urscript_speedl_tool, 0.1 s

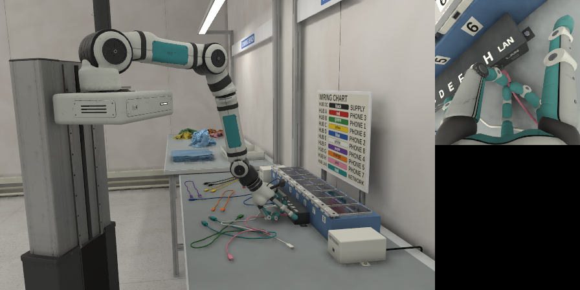R 229 496 1359, 61 79 7, -78 62 -9, 7, tips 0 -12 133, 104 -34 137, 7 9 133, -8 9 132, -113 -36 129. Base. Camera 1366, 0 16 99, 100 3 0

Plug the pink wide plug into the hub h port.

speedl(in_tool([-0.001, -0.011, 0.016, 0.00, 0.00, 0.00]), a=5)
rq_move(235)
set_thumb([0.000, 0.000, 0.000])
set_index([0.000, 0.000, 0.000])
set_middle([0.000, 0.000, 0.000])
set_ring([0.000, 0.000, 0.000])
set_little([0.000, 0.000, 0.000])
set_base([0.000, 0.000, 0.00])
